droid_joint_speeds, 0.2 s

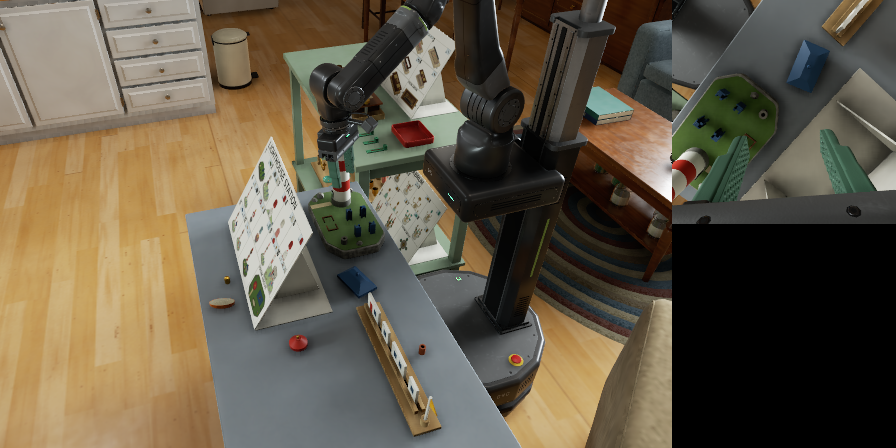R joints -14 31 95 7 59 -124, 478 66 1027, -9 9 -99, 71 70 0, 58. Torso joints 530. Base. Camera 814 1058 1739, -24 -74 -63, -95 31 -1

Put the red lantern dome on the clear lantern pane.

[-0.46, 0.30, -0.17, -0.09, -0.25, 0.52, 0.47, 0.000, 0.000, 0.000, 0.00]
